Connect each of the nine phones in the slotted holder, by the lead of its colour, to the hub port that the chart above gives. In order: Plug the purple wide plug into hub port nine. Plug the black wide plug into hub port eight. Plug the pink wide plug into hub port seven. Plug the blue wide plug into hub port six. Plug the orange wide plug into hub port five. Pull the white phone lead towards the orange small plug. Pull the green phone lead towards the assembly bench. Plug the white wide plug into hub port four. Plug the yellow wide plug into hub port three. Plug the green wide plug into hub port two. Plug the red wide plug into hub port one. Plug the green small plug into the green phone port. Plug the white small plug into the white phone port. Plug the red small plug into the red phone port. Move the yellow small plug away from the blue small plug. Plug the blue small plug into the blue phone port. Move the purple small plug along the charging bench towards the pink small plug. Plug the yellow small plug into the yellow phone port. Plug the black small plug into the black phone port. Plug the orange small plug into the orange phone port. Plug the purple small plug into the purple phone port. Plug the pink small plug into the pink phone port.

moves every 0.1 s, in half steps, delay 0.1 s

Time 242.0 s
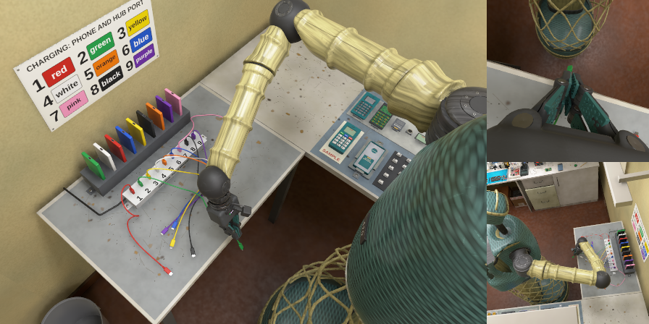C558 R513766357527594482445500417002e544657465

R521454554504458504500
R522474564504452504500
R524492568504448504500e528472523
R522504572504448504500e534480525
R518516574502450504500e532486521
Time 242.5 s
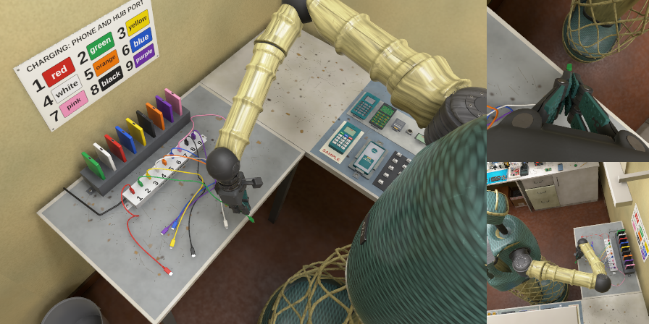C558 R519760374527596496486500401002e552647472

R512526573502450504500e530494519
R504536569502452502500
R497544562502456500500
R486544547502468500500
R479540530502478500500
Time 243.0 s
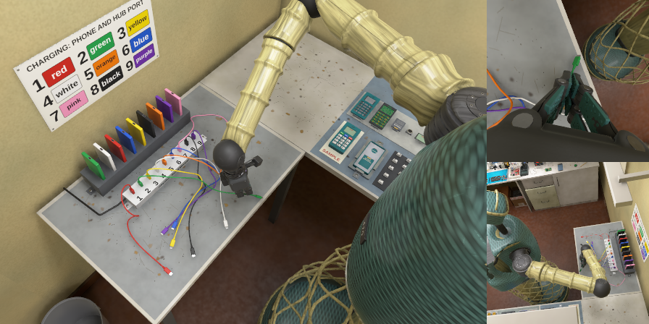C558 R520770392525597506526500404002e556647474

R481530514502488502500
R488520505500494502500
R494510499500498500500
R498506500
R498506498
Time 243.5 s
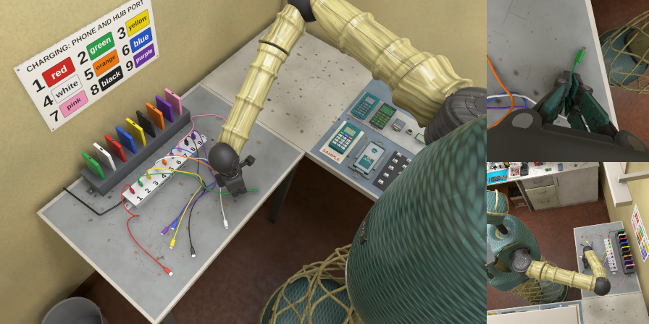C558 R516775394525597509532500405002e553649472

R500506498
hold
hold
hold
hold
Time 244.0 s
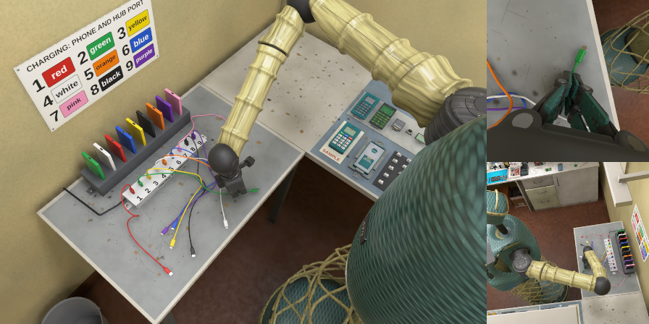C558 R516776394525597508532500405002e553649472

hold
R502500500
hold
hold
R500500500
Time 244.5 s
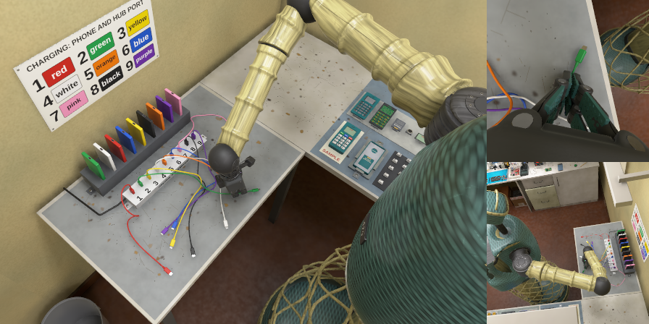C558 R517776394525597508532500405002e553649472

hold
hold
R502500500500500500511
hold
hold
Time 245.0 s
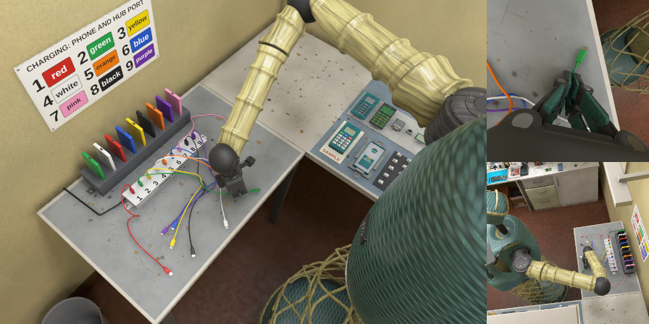C558 R517776394525597508532500405013e554649472

hold
R498498498
R498494498
R500486498
R500474500e509488507
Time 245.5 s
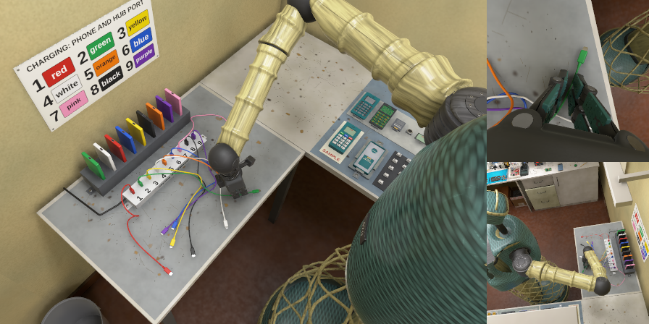C558 R517774394525597508532500405013e554648473

R500464500500500500539e513484509
R500464500e511486507
R500474498e506486505
R500486498
hold
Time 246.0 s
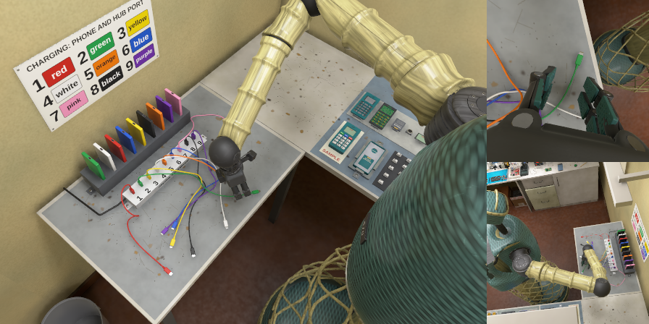C558 R517767394524597508532500405052e556645474

hold
hold
hold
hold
hold
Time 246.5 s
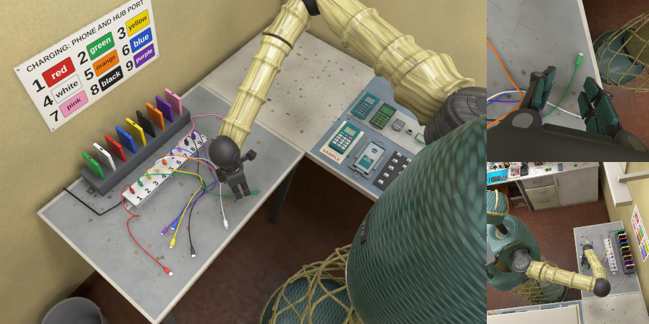C558 R517767394525597508532500405052e556645474

hold
hold
hold
hold
R500488500
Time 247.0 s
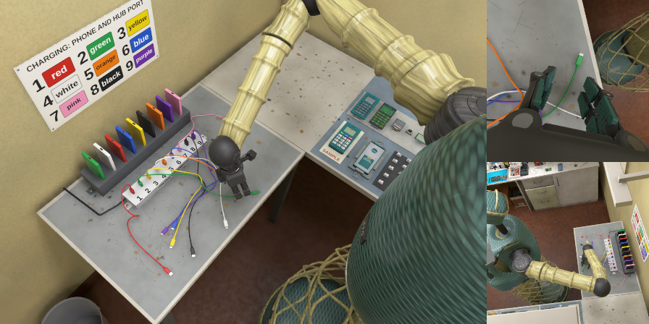C558 R517767394525597508532500405052e556645474

R502476498500502500500
R506470497504514504500
R512472495505528507500
R515480493507544509500e523498512
R513486491509554509500e521508510
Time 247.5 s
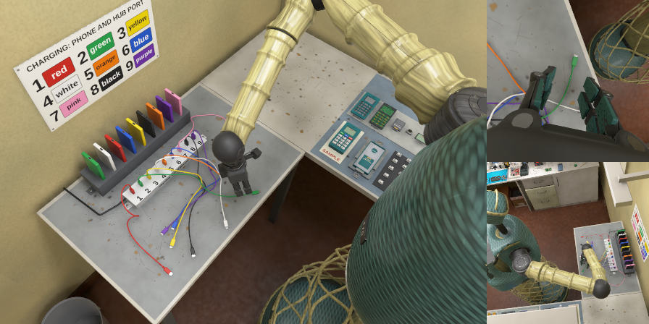C558 R519760393522597507512505401052e560642477

R511492491511558509500e519512510
R509496489509560511500e517512508
R509498489509560511500e519514510
R507498491507560511500
R505498492507560511500
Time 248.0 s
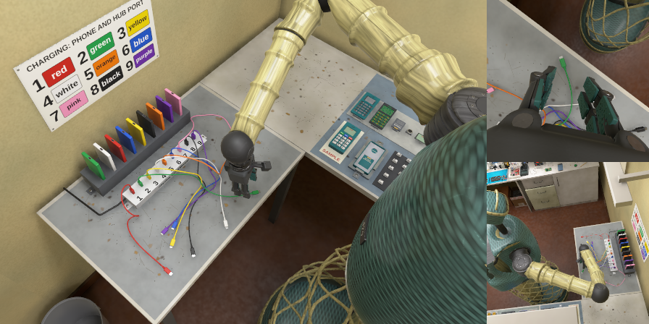C558 R521759391516599506457512411052e565645479

R505500492507560509500
R505500492505560508500e516518503
R505500492505560508500e523520510
R503500494505560508500e521522508
R503500494503560508500
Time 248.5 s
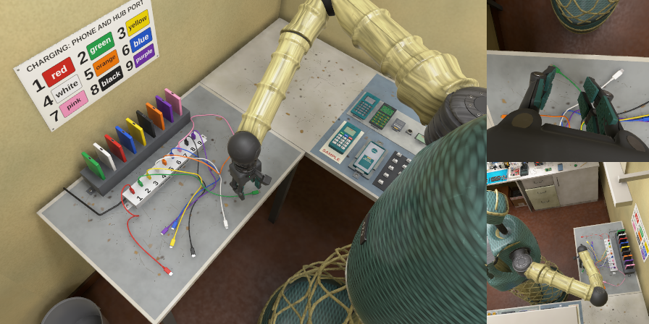C558 R522759389511599504414512450052e570650481

R501500494503560510500
R500500496503562508500
R500500498501560508500
R500500500501560508500e525518508
R502500502501562508500
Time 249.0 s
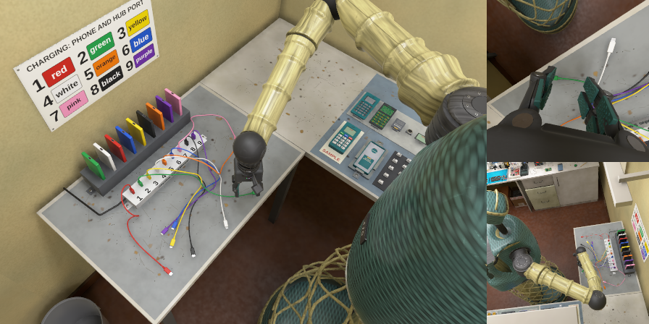C558 R522759388505600502400505504052e575653482

R502502502499562508500
R500502502499560508500e528520506
R500502504499562506500
R501502506497562506500
R501502508497562508500
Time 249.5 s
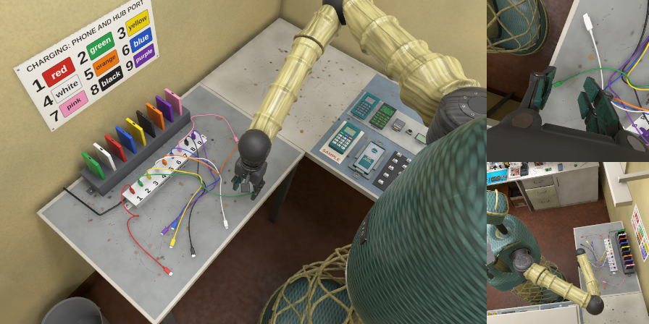C558 R523760390500600501419499559052e582658484

R503502508495562508500
R503504506495562506500e536520507
R507508509495562506500
R509514509495558506500
R509526509496546504500
